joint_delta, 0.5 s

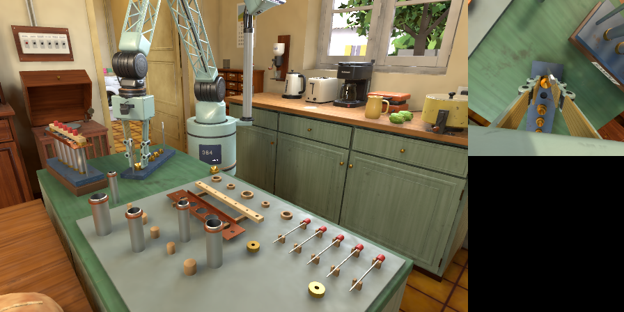R joints 19 31 119 -4 29 -4, 645 -220 54, 1 -3 -100, -20 -98 3, 32. Torso joints 38. Base. Camera 1614 143 426, -94 -1 -34, -1 100 0

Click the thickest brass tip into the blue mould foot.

R501510502503490497491 B500500500
